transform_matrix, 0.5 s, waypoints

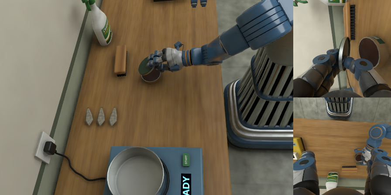R 442 69 285, 0 0 -100, 0 100 0, 115, tips 0 -72 116, 15 70 117, -15 70 117. L 612 234 89, 98 -3 -19, -19 1 -98, 0, tips 0 8 113, 15 -10 120, -15 -10 120. Camera 457 861 868, 18 -51 -84, -98 -8 -17
right matrix: -1.000 0.000 -0.001 0.442 0.000 1.000 0.000 0.069 0.001 0.000 -1.000 0.285; gripper: 0.115; thumb: 0.000 -0.072 0.116; index: 0.015 0.070 0.117; middle: -0.015 0.070 0.117
left matrix: -0.030 -0.194 0.980 0.612 -1.000 0.006 -0.029 0.234 0.000 -0.981 -0.194 0.089; gripper: 0.000; thumb: 0.000 0.008 0.113; index: 0.015 -0.010 0.120; middle: -0.015 -0.010 0.120

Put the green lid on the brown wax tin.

right matrix: -1.000 0.000 0.000 0.442 0.000 1.000 0.000 0.069 0.000 0.000 -1.000 0.285
left matrix: -0.030 -0.194 0.980 0.607 -1.000 0.006 -0.029 0.233 -0.001 -0.981 -0.194 0.067; thumb: 0.000 0.000 0.108; index: 0.015 0.007 0.109; middle: -0.015 0.007 0.109
